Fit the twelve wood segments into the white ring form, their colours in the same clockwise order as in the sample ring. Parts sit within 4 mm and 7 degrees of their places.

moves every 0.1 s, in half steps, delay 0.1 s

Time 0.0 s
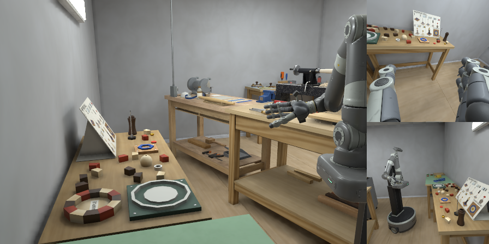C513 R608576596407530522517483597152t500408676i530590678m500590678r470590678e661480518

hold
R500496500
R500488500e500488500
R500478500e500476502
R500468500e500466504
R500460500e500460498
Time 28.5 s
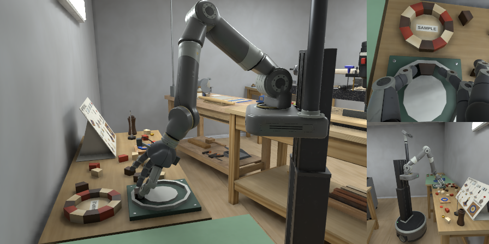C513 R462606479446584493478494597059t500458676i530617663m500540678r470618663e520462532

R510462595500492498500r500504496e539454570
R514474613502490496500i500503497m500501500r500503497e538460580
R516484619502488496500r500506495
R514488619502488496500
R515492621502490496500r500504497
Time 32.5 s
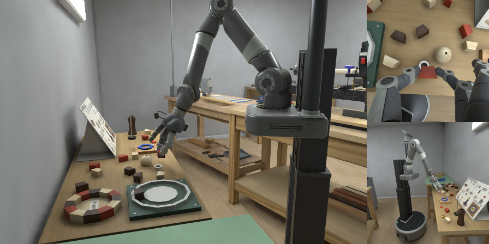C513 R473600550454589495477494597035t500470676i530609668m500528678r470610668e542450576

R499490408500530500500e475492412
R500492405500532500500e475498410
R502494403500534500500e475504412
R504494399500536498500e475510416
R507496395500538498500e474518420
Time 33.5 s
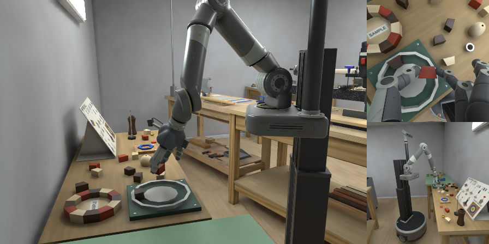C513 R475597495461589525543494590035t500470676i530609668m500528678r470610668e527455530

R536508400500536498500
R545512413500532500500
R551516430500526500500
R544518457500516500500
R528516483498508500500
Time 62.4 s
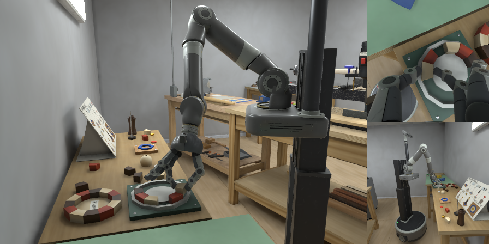C513 R496606477482586453404496529027t500473676i530612667m500523678r470619662e520464563

R500516500e486518505
R502516500e486518505
R502514500e488518505
R500508500e494510503
R500502500e498502500
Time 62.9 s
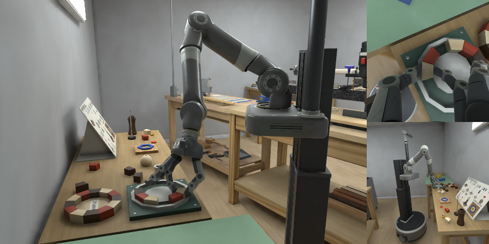C513 R496611477482586453404496529027t500473675i530612667m500523678r470619662e516470565

hold
hold
Rt500501500i500505496r500499500
R500498500i500502499m500499500r500499500
Rt500499500i500501500m500501500r500501500
R500498500t500498500m500502500r500501500
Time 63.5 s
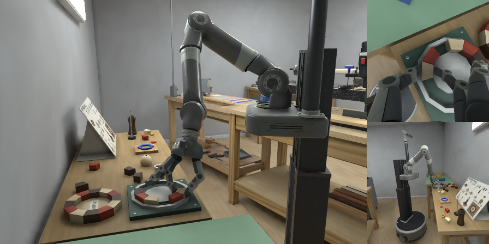C513 R496611477482586453404496529027t500473676i530612667m500523678r470617663e516470565

R500496500t500496500m500504500r500501500
R500494500t500495500m500505500
R498484502t500488500i500506495m500512500r500503498
R493474509t500490500i500507495r500504496
R471468529502496500500i500510492r500505496
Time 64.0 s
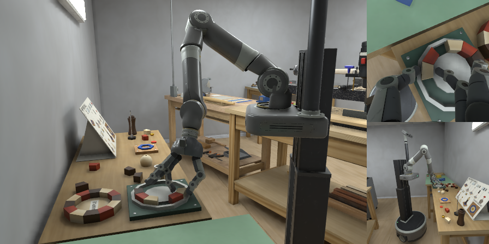C513 R495608477482586453404495529044t500465676i530613667m500532678r470619662e519466564

R447466552502492500500r500505496
R427472572502490498500i500506495
R416482585504488498500i500504496
R411490588504486500500i500503497r500502498
R411496588502486500500
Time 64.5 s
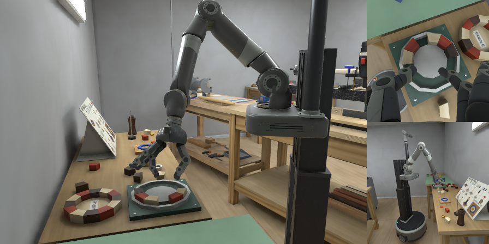C513 R478601495487588454402496520054t500460676i530622659m500537678r470624658e526458564

R413502587502488500500i500505496e483520510
R414508587504488500500e477528508
R423514574504488500500i500504497
R436522563504492500500i500501499
R460524540502496500500
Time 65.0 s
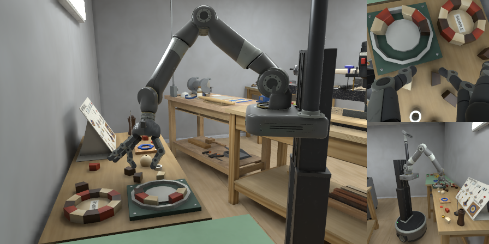C513 R455603517493589454400496508054t500460676i530626656m500537678r470625657e519467568

R484524518500498502500
R496514504
R500504500i500502498
hold
hold
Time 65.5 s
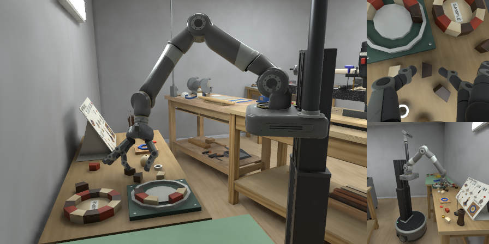C513 R451607522493589455400496506054t500460676i530623659m500537678r470625657e517470570

R500510500t500508500i500502498m500491500
R500522500t500512500m500487500
R500528500t500512500m500487500
R500526500t500511500m500494500
R500520500t500505500m500495500
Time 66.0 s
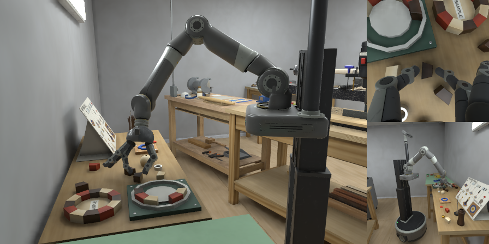C513 R451612521493589455400496506032t500470676i530622659m500525678r470625657e515474571

R500514500t500501500m500499500
Rt500501499i500501499m500494498r500497503
Ri500499501m500495498r500494505
R500498500t500503499i500498502r500494505
R500494500i500498502
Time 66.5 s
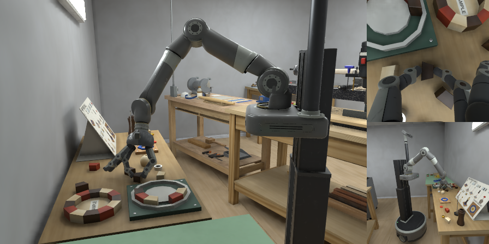C513 R451614521493589455400495506027t500473676i530621660m500523678r470621660e514475571

R500484500r500495504
R504472498500498500500i500498501r500495504
R519454486500496500500
R537440470500494500500
R563444449500488498500
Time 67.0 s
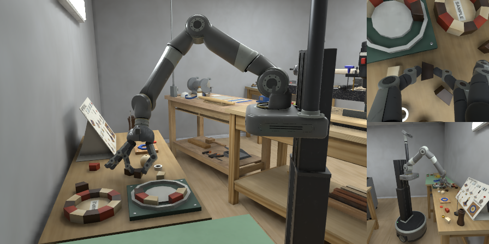C513 R452608520494589455400495505027t500473676i530615665m500523678r470615665e517470570

R582458435500484498500
R587474429500482500500
R591484428500482500500
R593492428500482498500
R589498428500482498500
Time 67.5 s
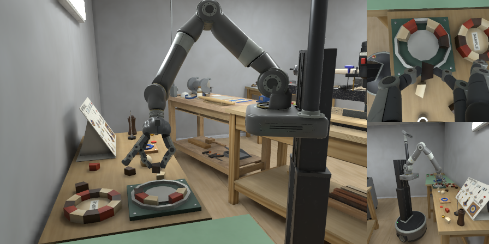C513 R474597503500589454401495490027t500473676i530613667m500523678r470614666e527457563

R580508435500484498500
R567516447500488498500
R545520465500492500500
R520520484500496500500
R506512495
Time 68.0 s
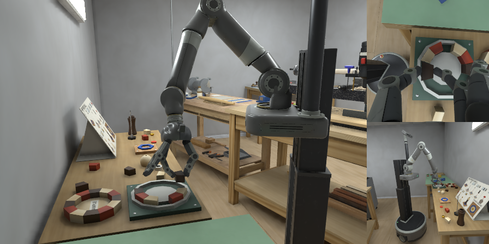C513 R494600487506589455403495478027t500473676i530613667m500523678r470614666e527455556

R500504500
hold
hold
R500506502
R500512502
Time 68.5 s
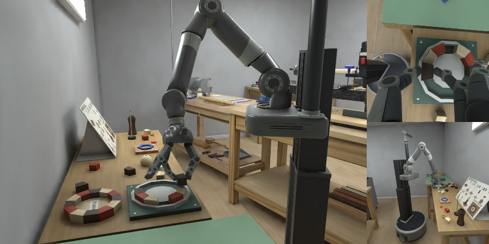C513 R495602487507589455403496477027t500473676i530613667m500523678r470614666e526456556

R500516500
R502516498
R502514498
R502512498
R500514498
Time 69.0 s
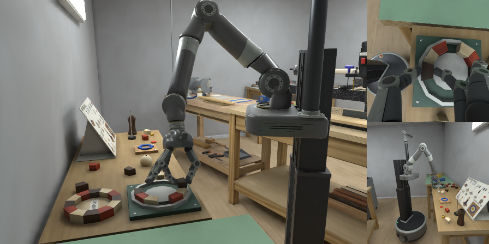C513 R495607486507589455403496477027t500473676i530613667m500523678r470614666e522460557

R500518500
R500518500
R500514500
hold
hold
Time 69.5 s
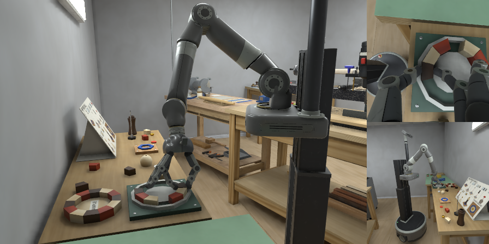C513 R495610486507589455403496477027t500473676i530613667m500523678r470614666e520463557

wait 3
R502502502
hold
hold
R500498500t500502500i500504497m500497500
Rt500501500i500502499m500499500
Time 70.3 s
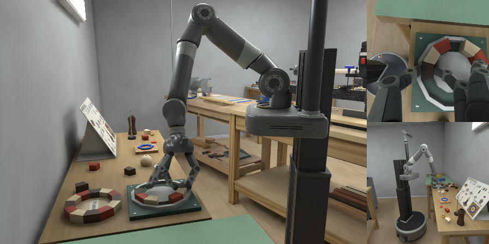C513 R496611486507589455403496477027t500473675i530613667m500523678r470614666e520463557

R500498500t500499500i500501500m500501500
R500498500t500498500m500502500
R500496500t500496500m500503500
R500492500t500495500m500504500
R500484502t500488500i500506495m500512500r500505496
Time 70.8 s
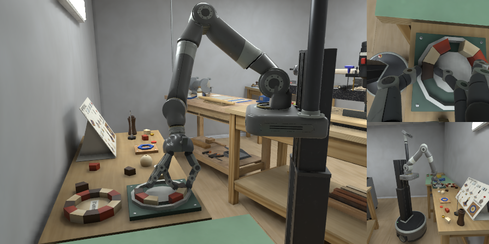C513 R495610486507589455403496477032t500471676i530613667m500526678r470614666e520463557

R497476508500502500500t500490500i500507494r500508494
R485468528502508502500i500510492r500509493
R471462551502514502500r500506495
R459470575504520504500i500509493r500503497
R451482590506524503500
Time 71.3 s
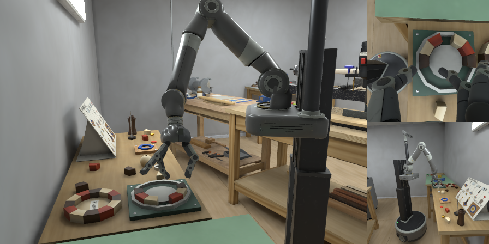C513 R491602495502590456401495485053t500461676i530621661m500537678r470623659e527456559

R449494594508526503500i500503497r500503497
R449504592508526503500
R454514581506524501500i500503497
R463524566506520501500i500504496r500505496
R476526539504512502500
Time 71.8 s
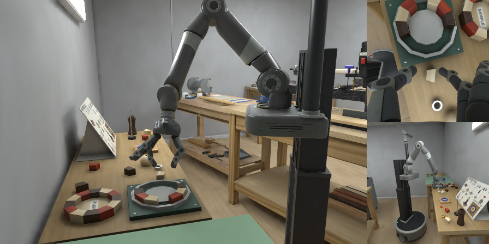C513 R476603521489593464401492510054t500460676i530622660m500537678r470622659e531455566

R491524515r500503497
R498514504502502502500r500500499
hold
hold
R500512500t500504500i500503497m500495500r500501500
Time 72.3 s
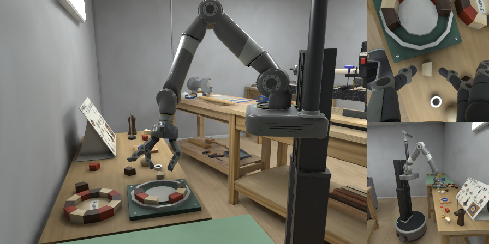C513 R475607523488593465401492512054t500460676i530622660m500537678r470624657e529457567

R500524500500498500500t500512500m500487500
R498528500t500512500
R498526500t500512500m500489500
R500522500t500505500
R500514500t500505500
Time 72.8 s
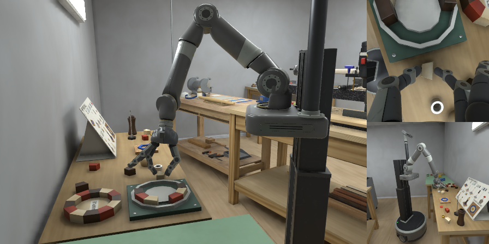C513 R475613523488593465401492511028t500473676i530621661m500524679r470625657e524462569

Rt500502499i500503497m500495498r500498501
Ri500501499r500496503
Rt500503499i500499500m500494498r500496504
R502496500i500499500m500495499r500498501
R502484500m500496499r500501499
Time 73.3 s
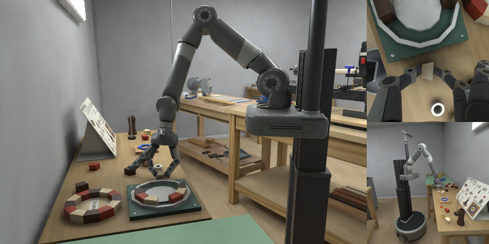C513 R475614523488593465401492512027t500473676i530617663m500523678r470618663e523463569

R500472496i500502498r500499500
R494454484500502500500r500495503
R487438467500504500500
R474440440500508500500
R463454415500512500500
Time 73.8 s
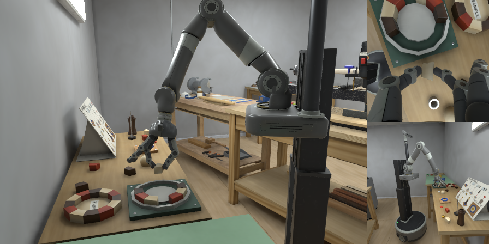C513 R472601515486593466402491515026t500473676i530613667m500523678r470614665e530454560

R460472402500514498500
R460486402500514500500
R463502409500512502500
R468514427500510502500
R481522456500508500500
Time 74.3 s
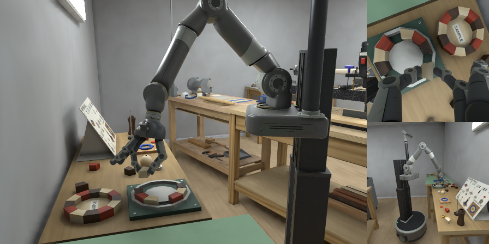C513 R462598492483593467404492526026t500473676i530613667m500523678r470613665e528454542

R492522481
R498512496
hold
hold
hold
R502508500
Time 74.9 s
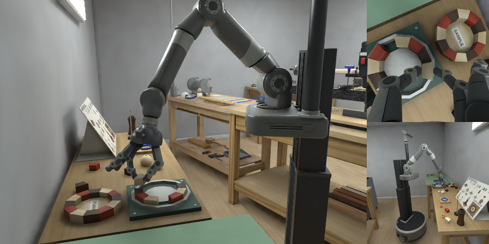C513 R460602488482593468405492529026t500473676i530613667m500523678r470613665e524458537

R502514500500498500500
R500516498
R500516498
R500514498
R500514498
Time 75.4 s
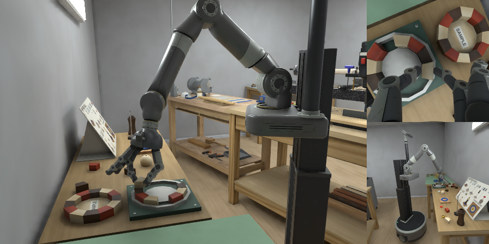C513 R460605487483593468404492528026t500473676i530613667m500523678r470613665e522460537

R500516498
R500516500
R500516500
R502514500
R502508500
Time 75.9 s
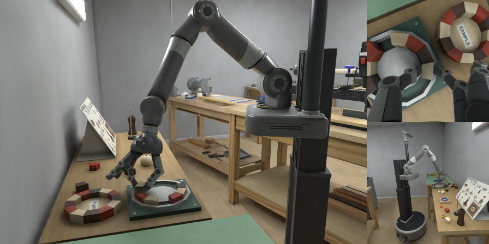C513 R460610487483593468404492528026t500473676i530613667m500523678r470613665e519463537

hold
hold
hold
R500500502t500502500i500503498m500498500
Rt500499500i500501500m500499500
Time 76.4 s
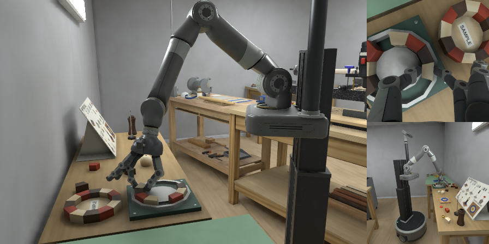C513 R460610487483593468404492528027t500473676i530613667m500523678r470613665e518463537

R500498500t500498500m500502500
Rt500497500m500503500
R500496500t500496500i500498501m500504500
R500492500t500492500i500502499m500509500r500503498
R498486500t500490500i500508494m500512500r500507495
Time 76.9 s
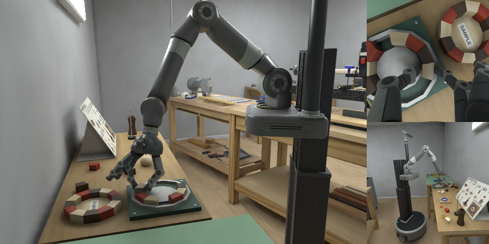C513 R460609487483593468404492528036t500469676i530612667m500528678r470614665e519463537

R492478503498502500500i500510492r500508494
R471470509496508500500i500508493r500507494
R445468516494516501500i500505495r500505496
R422472520492522503500r500504497
R410482521492526503500
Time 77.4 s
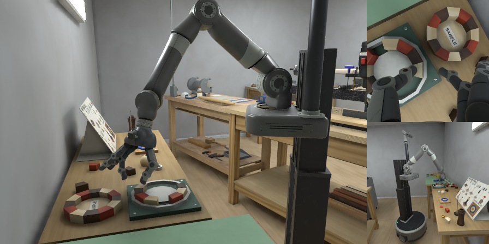C513 R451603489479592466407492536053t500461676i530619662m500538678r470623658e521461538

R406490524490526503500
R406494524490526503500i500505496
R404496526490528505500
R406500524490528505500
R406506524491528507500i500504496
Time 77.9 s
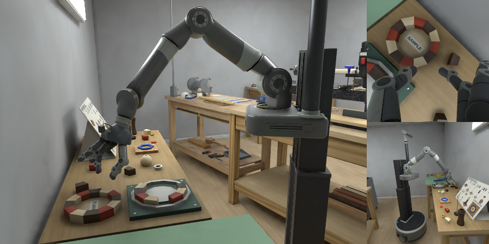C513 R424600496468588465420495560054t500461676i530622660m500538678r470625657e514468540

R408510524491528507500
R418516521493526507500
R433522517495520507500i500504496
R459524510496512504500
R483522506498506504500
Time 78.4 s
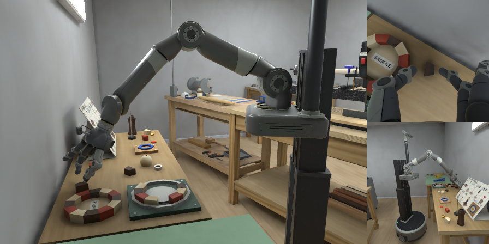C513 R402605501457584468435497576054t500461676i530621660m500538678r470625657e506481539

R496512500
hold
R500500500
hold
R502502500500502500500t500505500i500503497m500495500
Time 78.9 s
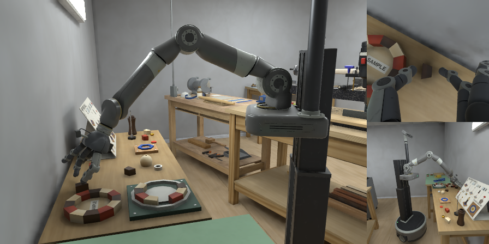C513 R401607502455584468436496577054t500461676i530621660m500538678r470625657e504484540

R502512500500506500500t500512500m500487500
R500522500500510500500t500513500
R500528500500508500500t500509500m500492500
R500528500500504500500t500504499i500502498m500495499r500497503
R500520500500502500500t500504500i500504496m500496500r500499500
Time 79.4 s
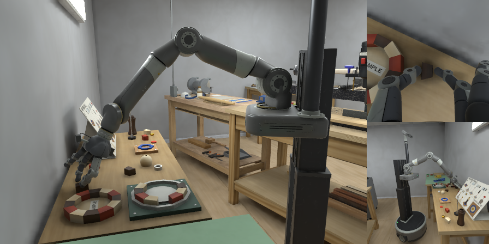C513 R401612502454584470441496581030t500472676i530620661m500526678r470625657e504486538

R500512500t500503499i500504497m500496499r500499501
R502508500i500502498r500498502
Rt500503499i500500499m500495498r500498501
R500500500i500498502r500498501
R502496500i500494505m500496499r500498502
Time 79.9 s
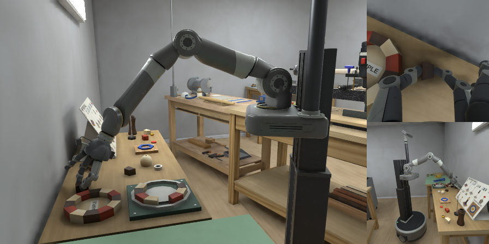C513 R401614502454584471442496581026t500474676i530620660m500524678r470619661e502488538

R508488501i500493505r500494504
R516478500i500498502
R536464496500502500500
R557454490500504500500
R576452478500508500500
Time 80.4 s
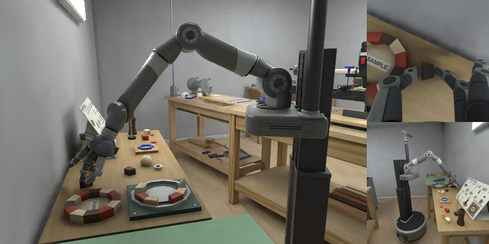C513 R409607501453583471443496582027t500474676i530616665m500524678r470613666e508478540

R591460466500510500500
R598470458502512498500
R598478454502512498500
R597484450500512498500
R599488450500514498500
